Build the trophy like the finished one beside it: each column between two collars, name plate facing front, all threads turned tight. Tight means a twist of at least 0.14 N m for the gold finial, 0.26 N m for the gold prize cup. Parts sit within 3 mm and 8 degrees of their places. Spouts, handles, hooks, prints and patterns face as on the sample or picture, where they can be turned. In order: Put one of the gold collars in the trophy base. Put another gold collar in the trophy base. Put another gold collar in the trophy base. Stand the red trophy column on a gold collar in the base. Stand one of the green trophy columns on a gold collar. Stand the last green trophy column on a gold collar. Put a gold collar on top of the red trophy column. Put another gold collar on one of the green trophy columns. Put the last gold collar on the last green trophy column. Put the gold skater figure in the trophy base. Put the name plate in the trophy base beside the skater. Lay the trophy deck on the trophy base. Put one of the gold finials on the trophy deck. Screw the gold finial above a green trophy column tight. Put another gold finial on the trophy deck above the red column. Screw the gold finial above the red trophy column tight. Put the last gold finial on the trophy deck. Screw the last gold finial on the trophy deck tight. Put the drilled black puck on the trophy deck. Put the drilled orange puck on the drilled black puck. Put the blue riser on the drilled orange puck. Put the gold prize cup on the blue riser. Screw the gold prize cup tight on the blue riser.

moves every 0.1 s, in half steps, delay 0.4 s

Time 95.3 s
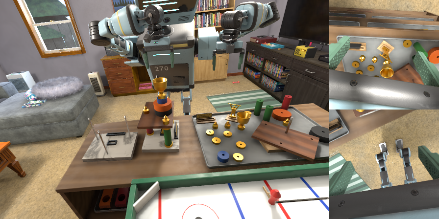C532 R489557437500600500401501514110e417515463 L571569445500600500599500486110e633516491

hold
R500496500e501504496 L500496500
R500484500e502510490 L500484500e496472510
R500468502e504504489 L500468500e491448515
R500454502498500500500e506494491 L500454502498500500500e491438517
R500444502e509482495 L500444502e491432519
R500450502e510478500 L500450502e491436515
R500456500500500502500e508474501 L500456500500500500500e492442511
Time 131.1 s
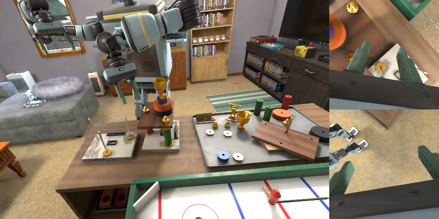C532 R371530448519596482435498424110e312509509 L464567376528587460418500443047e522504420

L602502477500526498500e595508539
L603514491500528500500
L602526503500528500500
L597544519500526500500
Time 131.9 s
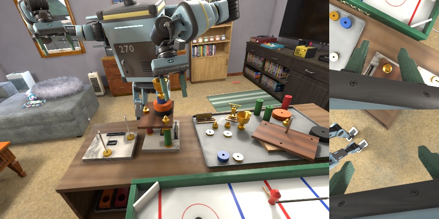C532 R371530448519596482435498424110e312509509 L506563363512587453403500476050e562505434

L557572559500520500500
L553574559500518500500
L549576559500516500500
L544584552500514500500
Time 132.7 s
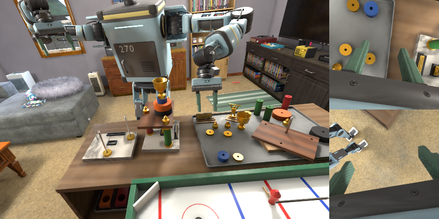C532 R371530448519596482435498424110e312509509 L535592384497587451400500507050e588518463

L500550500
L500528502
L500508500
hold
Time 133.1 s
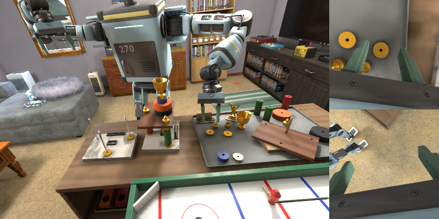C532 R371530448519596482435498424110e312509509 L541612390494588452401501514050e589522464

hold
L500510500
L500520500
L500524500
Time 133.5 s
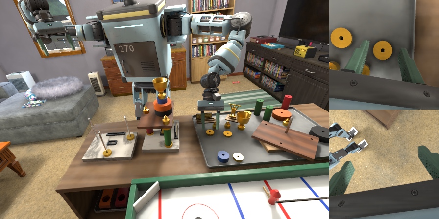C532 R371530448519596482435498424110e312509509 L541619390494587452401501514050e587524461

L498522500
L500514498
L500506498
hold
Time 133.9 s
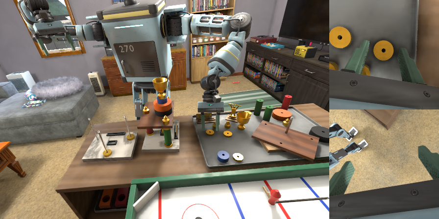C532 R371530448519596482435498424110e312509509 L541622390494587452401501514050e586524460

L500500502
L500500502500500500482
L500500500
hold
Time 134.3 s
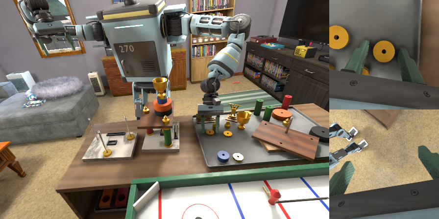C532 R371530448519596482435498424110e312509509 L541624390494587452401501514050e585526458

hold
L500502500
hold
hold
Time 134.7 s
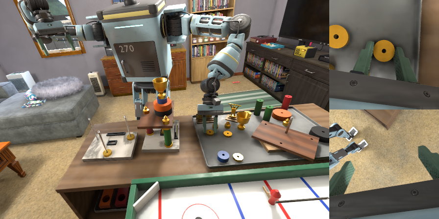C532 R371530448519596482435498424110e312509509 L541624390494587452401501514035e585526458

L500482500
L500458500
L500430500
L500412502
L500400500
L496396498
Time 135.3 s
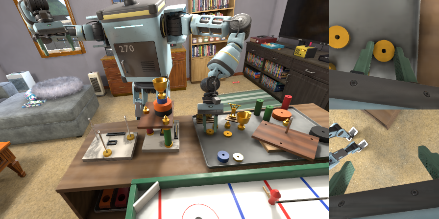C532 R371531448519596482435498424110e312509509 L541622390494587452401501514035e585525459

L489396493
L479398488500502500500
L466404479
L452412472500504500500
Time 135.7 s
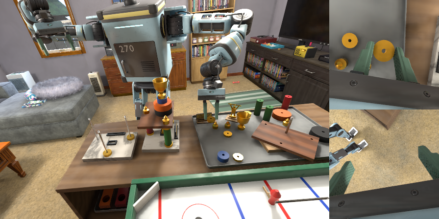C532 R371530448519596482435498424110e312509509 L541602390494587452401501514035e590521467

L439424462500506500500
L430434456500506500500
L420444455500506500500
L416452454500506500500
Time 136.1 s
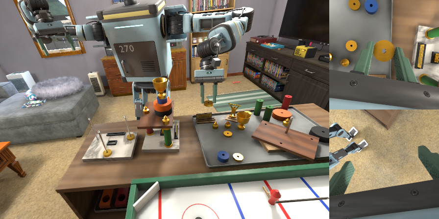C532 R371530448519596482435498424110e312509509 L535581387493587452401501515035e591518469

L412460456500506500500e442470427
L407464460500506500500
L403470467500508500500
L400474471500508502500
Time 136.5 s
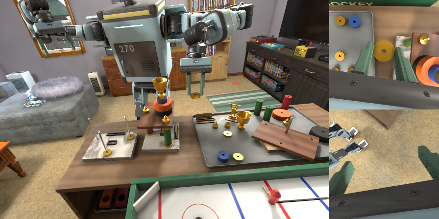C532 R371530448519596482435498424110e312509509 L519567378491587452402501520035e584513456

L397484479500508502500
L395490485498508500500e424482449
L394498493498508500500
L394504499500508500500
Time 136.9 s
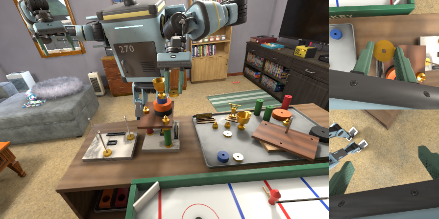C532 R371530448519596482435498424110e312509509 L499560370488587453403500525035e571508441

L395514507500508500500
L396520515500508500500
L400526521500508500500e424504475
L401532525500508500500e424506479
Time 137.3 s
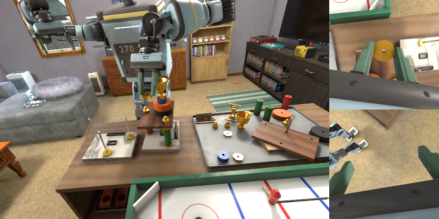C532 R370530448519596482435498424110e312509509 L476558367485587453405500531035e554504430

L405536530498508502500e425514481
L407546534500506502500e425522483
L411542534500506500500
L410542538500506500500
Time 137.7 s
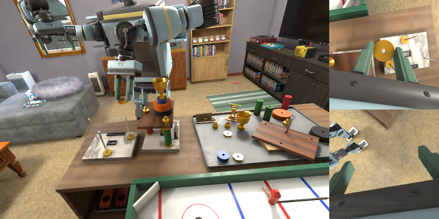C532 R371530448519596482435498424110e312509509 L454563370483588455407501536035e537505422

L410544538500506500500
L410544536500508500500
L415542535500508500500
L423538533500506502500
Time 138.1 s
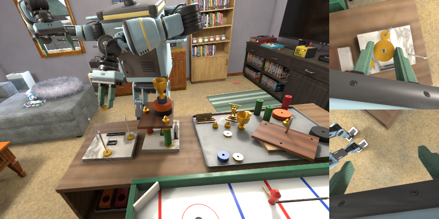C532 R371530448519596482435498424110e312509509 L434572377481587456409500541035e521509419

L440530525498504502500e443516511
L458520516
L479508508500502500500
hold
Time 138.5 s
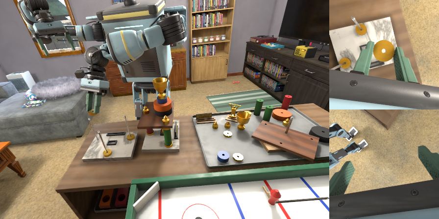C532 R370530448519596482435498424110e312509509 L415581385479588457411501545035e503516419

L500500500
hold
L500502500
L500512500
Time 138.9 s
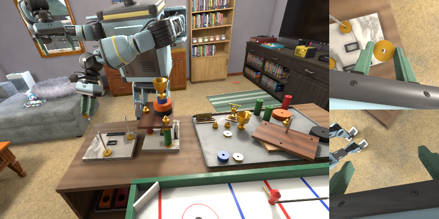C532 R370530448519596482435498424110e312509509 L407585388478587457412500547035e494518421

L500522500
L500524500
L500520500
L500518502
L500518502
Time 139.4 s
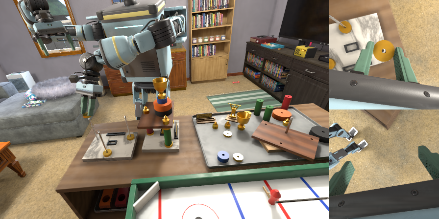C532 R371530448519596482435498424110e312509509 L407586388477587457412500547035e494519421

hold
hold
hold
L500522498
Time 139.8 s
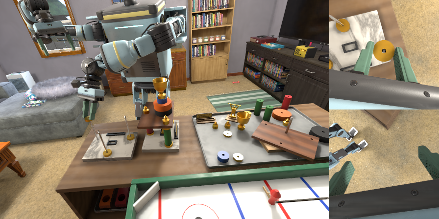C532 R371530448519596482435498424110e312509509 L407591388477587457412500547035e493522421

L500546498
L500570500
L500580500
L500586502
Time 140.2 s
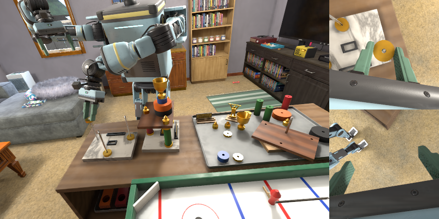C532 R371530448519596482435498424110e312509509 L407592388477587457412500547035e493523421

L500580500
L500562500e485532513
L500542500
L500520500
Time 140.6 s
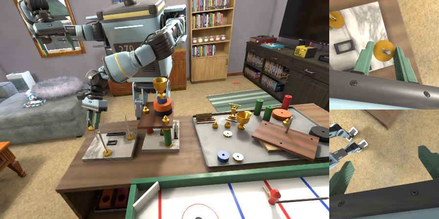C532 R371530448519596482435498424110e312509509 L407605388477587457412500547035e491531423

hold
hold
L500500500500500500511
hold
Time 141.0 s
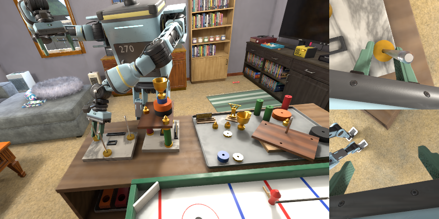C532 R371530448519596482435498424110e312509509 L407619388477587457412500547035e488539426

hold
hold
L500496500
L500480500
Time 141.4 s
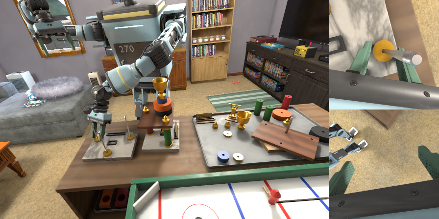C532 R371530448519596482435498424110e312509509 L407620388477587457412501547046e488539426

L502458500
L502430500
L500408500
L502396498
L508394497
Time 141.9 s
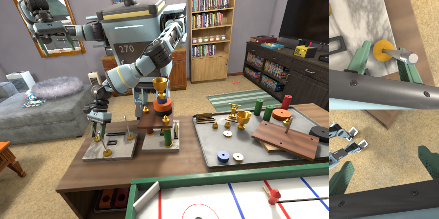C532 R371530448519596482435498424110e312509509 L407618388477587457412500547046e489538426

L523398492502496498500e529432487
L541404486502492498500
L564418480502488498500
L583434475502486498500
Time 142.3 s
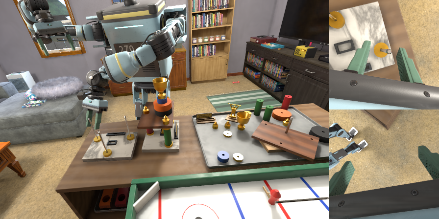C532 R371530448519596482435498424110e312509509 L408600388477587456412500547046e493528422

L593450472504484498500
L599462471504484498500
L601468469504484498500e582474503
L603470471504484498500e580474509
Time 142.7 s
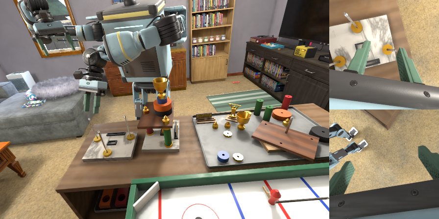C532 R370530448519596482435498424110e311509509 L416580386480588456409501542046e502515419

L603470473504482498500
L605474475504482498500
L606480479504482498500
L608480484504482500500
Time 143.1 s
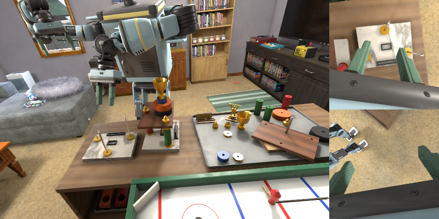C532 R371530448519596482435498424110e311509509 L437570380486589457405500531046e519509419

L610482488504482498500e578490527
L609486492504482498500e576490531
L611490496504482498500e575496537
L611492498504480500500e575502541
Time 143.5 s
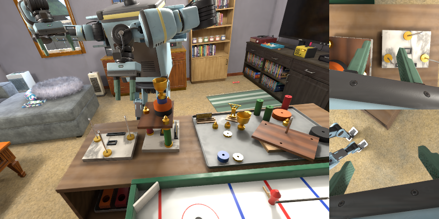C532 R371531448519596482435499424110e312509509 L460565374492590458402500519046e537506422

L610496504504480500500e572504545
L612506508504482498500e566510544
L609502512502482498500e566508550
L611508516504482500500
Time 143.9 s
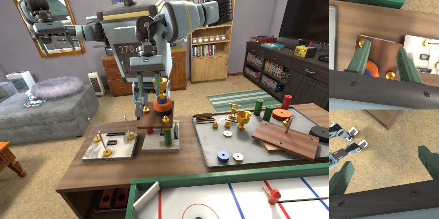C532 R370530448519596482435498424110e311509509 L484562373498592460400500506046e554504429

L608512522504482500500
L606516524504482500500
L604520527504482500500
L606522532504482500500
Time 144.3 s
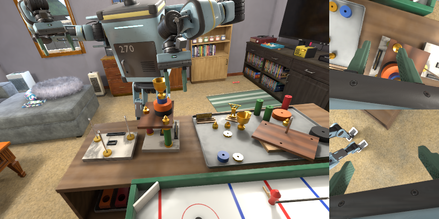C532 R371530448519596482435498424110e312509509 L508561374503593462400500491046e569506439

L603526535504482500500
L601528537504482500500
L599530539504482500500
L597530541504484500500
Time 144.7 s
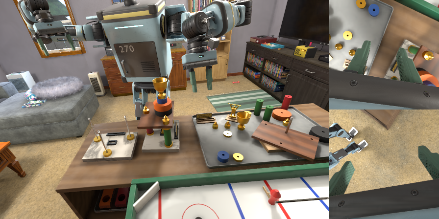C532 R371530448519596482435498424110e312509509 L531565379507594466402500478046e582510452

L599530541504484500500
L599530539504482500500
L599530539504482502500
L599530541504484502500e515516562
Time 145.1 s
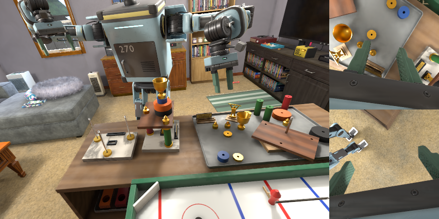C532 R371530448519596482435498424110e312509509 L553571387511595469406500465046e591515468

L599530541502484500500e513518557
L597530541502484500500e509518551
L597526539502482502500
L599530541504482502500
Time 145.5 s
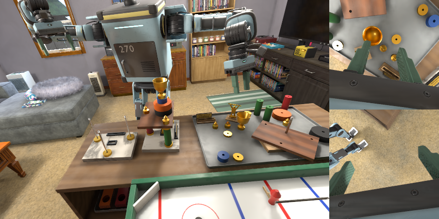C532 R371530448519596482435498424110e312509509 L574577396513596474411500454046e596518482

L599534543504484500500
L597530539502484502500
L597530539502484502500e500512522
L599530541504482502500
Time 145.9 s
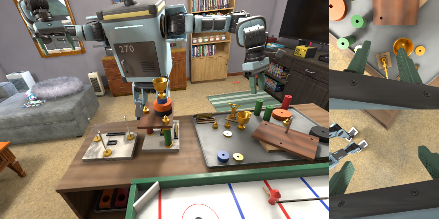C532 R371530448519596481435498424110e312509509 L595583405515596477418499443046e598522494

L597528541504482502500
L595528539502484502500
L591528538502484500500
L583528534502486500500
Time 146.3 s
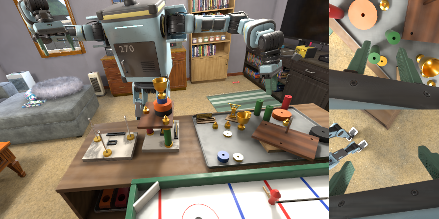C532 R370530448519596482435498424110e312509509 L616590414516597481425499434046e598523500

L560528523502490500500
L537526513500494500500
L516516505
hold
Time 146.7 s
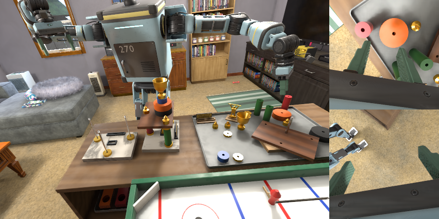C532 R371530448519596482435498424110e311509509 L637597423516598485434500425046e598523499

hold
hold
L500518500
L500534500e499506488
